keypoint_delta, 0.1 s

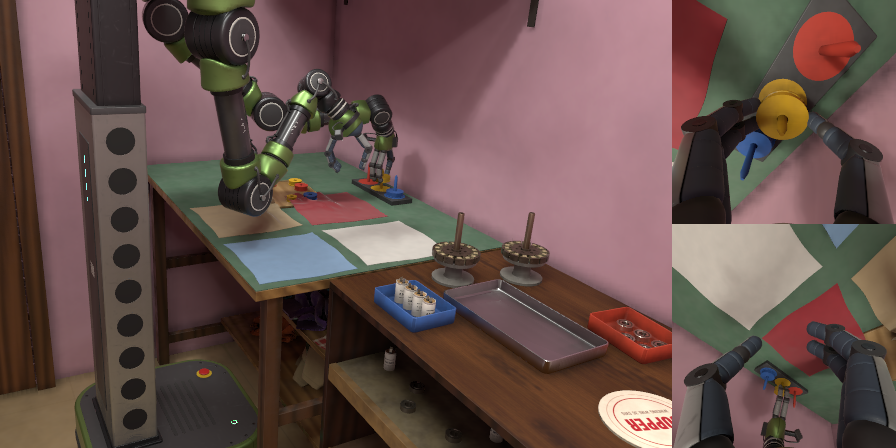R 66 462 1715, 17 98 12, -97 15 17, 49, tips 0 -34 145, 12 33 146, -12 33 146. L 189 584 2060, 0 100 0, 51 0 86, 48, tips 0 32 145, 12 -33 146, -12 -32 146. Base. Camera 1445, 2 35 94, 100 -6 0

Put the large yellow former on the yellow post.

R500500500504499500496501501t500500500i500501500m500501500 L500507499492499488507499513t500488497i500511498m500511498 B500500500
